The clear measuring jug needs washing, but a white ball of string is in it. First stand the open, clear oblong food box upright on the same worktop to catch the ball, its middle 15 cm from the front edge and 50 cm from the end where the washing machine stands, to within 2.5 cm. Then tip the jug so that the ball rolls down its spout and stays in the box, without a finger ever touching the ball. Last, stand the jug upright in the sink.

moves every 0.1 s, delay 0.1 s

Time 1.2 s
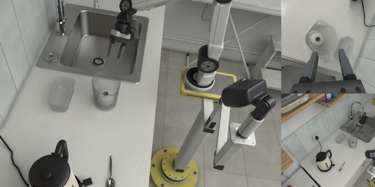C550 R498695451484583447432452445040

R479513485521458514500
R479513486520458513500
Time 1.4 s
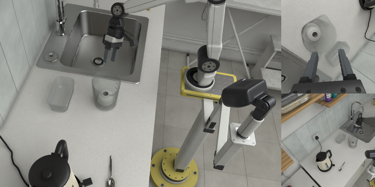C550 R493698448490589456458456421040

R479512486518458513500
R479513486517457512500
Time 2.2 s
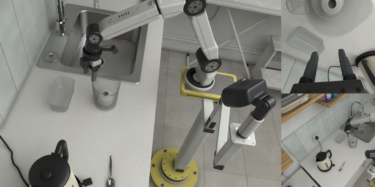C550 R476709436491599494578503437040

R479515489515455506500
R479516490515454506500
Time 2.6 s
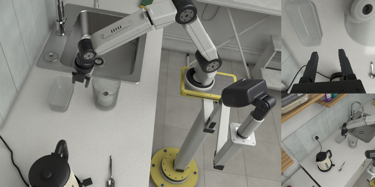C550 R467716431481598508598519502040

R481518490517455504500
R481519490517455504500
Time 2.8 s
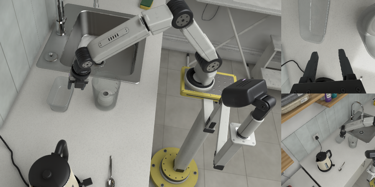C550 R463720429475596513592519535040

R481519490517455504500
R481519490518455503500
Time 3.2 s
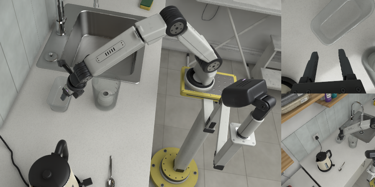C550 R455728425460590515549507587040

R487515494515466502500
R491510495511476502500
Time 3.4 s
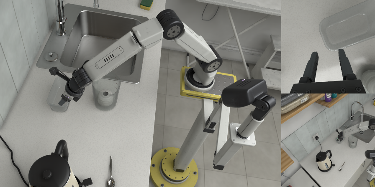C550 R452731423454588514524497597040

R495506497506487501500
R498503499502495500500
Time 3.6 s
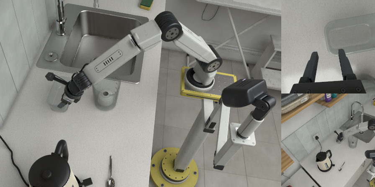C550 R451733422452587514513492599040

hold
hold
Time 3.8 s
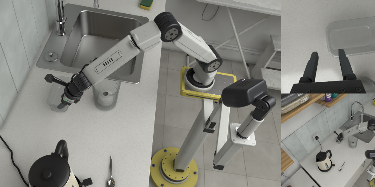C550 R451733422452587513512491599040

R497504501
R495510502
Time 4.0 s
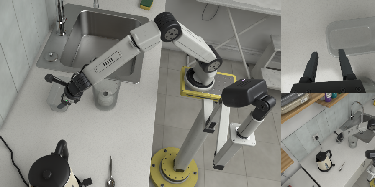C550 R450733422452587513512492599040

R491517503
R488521504
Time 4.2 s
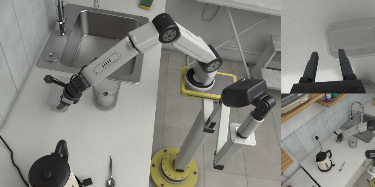C550 R449737423452587513513492599040

R488524504
R489522503
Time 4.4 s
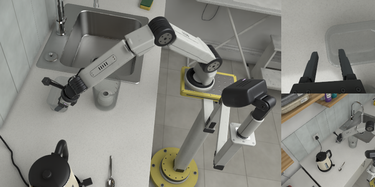C550 R445743424452587514513491599040

R491516503
R494510502
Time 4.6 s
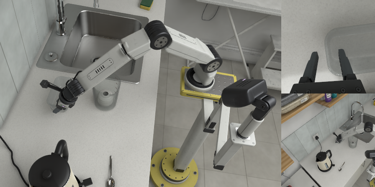C550 R444745424452587514513492599040

R497505501
hold
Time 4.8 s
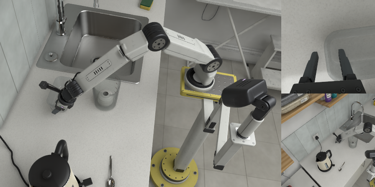C550 R443747424452587513513492599040

R500500500
R500500500500500500460
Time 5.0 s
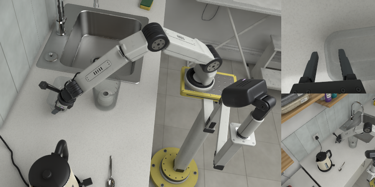C550 R443747424452587513513492599040

hold
hold
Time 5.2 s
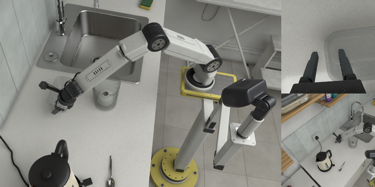C550 R443747424452587513513492599018

hold
hold
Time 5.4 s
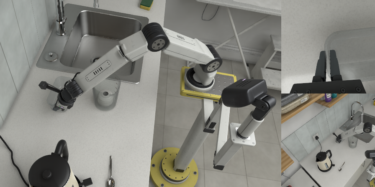C550 R443747424452587514513491599007

hold
R501500500
R502497498
R503492496500499501500
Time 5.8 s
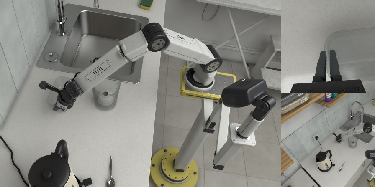C550 R443747424452587514513491599007

R507487489500498501500
R514485482500498500500
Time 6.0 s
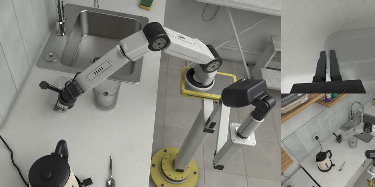C550 R444745423451586513512492599006

R521486473500497499500
R525488467501496500500
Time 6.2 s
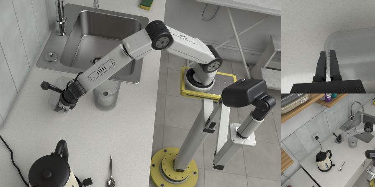C550 R448741419451586512510492599006

R525491466501496500500
R522494469500496500500
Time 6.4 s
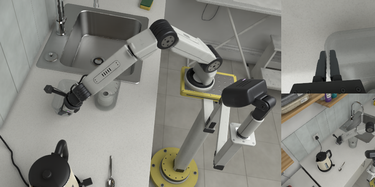C550 R455739410451586511506491599006

R517497477
R511498485500498500500
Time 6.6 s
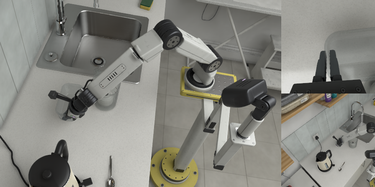C550 R459738405450586509504492600006

R505499493
hold
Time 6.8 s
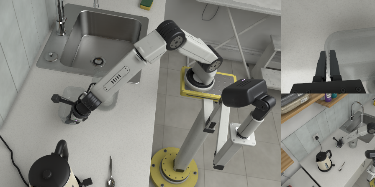C550 R460738403450586509503491600006

hold
hold
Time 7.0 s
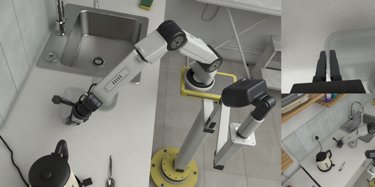C550 R460738403450586509503492600006

R503500493
R508500484500498500500
R517498473500497500500
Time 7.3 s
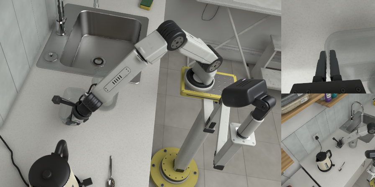C550 R461738401450586509503492600006

R525495465500496500500
R534493464501495500500
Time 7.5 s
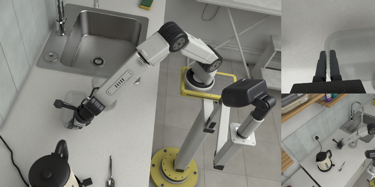C550 R466737395450586507500492600006

R542492468500495500500
R549493477500495500500
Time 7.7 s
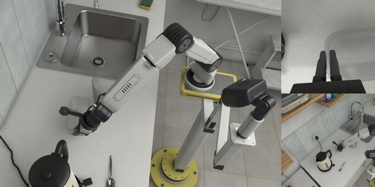C550 R476735386450586505496491600006

R552495485500495499500
R554501493500495499500
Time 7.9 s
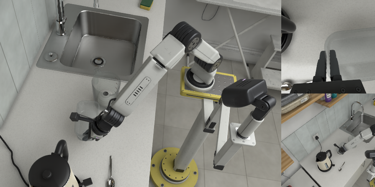C550 R484734384449586504493491599006

R553507498500495500500
R547516501501495500500
